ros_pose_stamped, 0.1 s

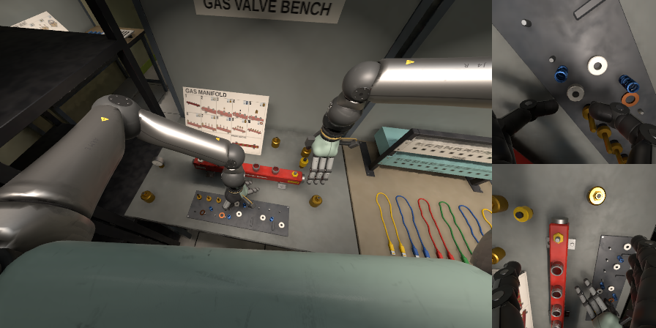R 470 -225 237, 0 0 -100, -100 -2 0, 126, tips 0 -75 145, 23 74 147, 0 74 147, -23 74 147. L 383 52 40, 0 0 -100, -71 71 0, 32, tips 0 25 129, 23 -103 129, 0 -24 131, -23 -103 129. Base. Head 2 57. Camera 126 2 747, 54 2 -84, 4 -100 0
right_pose: {position: {x: 0.4699, y: -0.2247, z: 0.2375}, orientation: {x: -0.713, y: 0.701, z: 0.001, w: 0.001}}
right_gripper: {position: 0.1261}
right_thumb: {thumb_x: 0.0000, thumb_y: -0.0753, thumb_z: 0.1451}
right_index: {index_x: 0.0230, index_y: 0.0737, index_z: 0.1467}
right_middle: {middle_x: 0.0000, middle_y: 0.0737, middle_z: 0.1467}
right_ring: {ring_x: -0.0230, ring_y: 0.0737, ring_z: 0.1467}
left_pose: {position: {x: 0.3829, y: 0.0522, z: 0.0402}, orientation: {x: 0.384, y: -0.924, z: 0.002, w: 0.002}}
left_gripper: {position: 0.0321}
left_thumb: {thumb_x: 0.0000, thumb_y: 0.0254, thumb_z: 0.1291}
left_index: {index_x: 0.0230, index_y: -0.1026, index_z: 0.1292}
left_middle: {middle_x: 0.0000, middle_y: -0.0244, middle_z: 0.1307}
left_ring: {ring_x: -0.0230, ring_y: -0.1026, ring_z: 0.1292}
base: {forward: 0.0000, left: 0.0000, turn_left: 0.000}
head: {pan: 0.043, tilt: 0.995}

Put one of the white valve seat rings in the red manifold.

right_pose: {position: {x: 0.4700, y: -0.2246, z: 0.2375}, orientation: {x: -0.713, y: 0.701, z: 0.001, w: 0.001}}
right_index: {index_x: 0.0230, index_y: 0.0736, index_z: 0.1468}
right_middle: {middle_x: 0.0000, middle_y: 0.0736, middle_z: 0.1468}
right_ring: {ring_x: -0.0230, ring_y: 0.0736, ring_z: 0.1468}
left_pose: {position: {x: 0.3828, y: 0.0536, z: 0.0265}, orientation: {x: 0.383, y: -0.924, z: 0.002, w: 0.002}}
left_gripper: {position: 0.0315}
left_thumb: {thumb_x: 0.0000, thumb_y: 0.0251, thumb_z: 0.1291}
left_index: {index_x: 0.0230, index_y: -0.1022, index_z: 0.1294}
left_middle: {middle_x: 0.0000, middle_y: -0.0245, middle_z: 0.1306}
left_ring: {ring_x: -0.0230, ring_y: -0.1022, ring_z: 0.1294}
base: {forward: 0.0001, left: 0.0000, turn_left: 0.000}
